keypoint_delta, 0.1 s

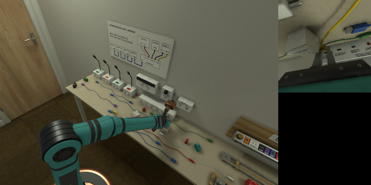R 253 846 656, 44 68 58, -80 0 61, 15. Base. Camera 880, 3 65 76, 100 -5 0

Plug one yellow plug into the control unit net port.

R501499502489501508513501490 B500500500
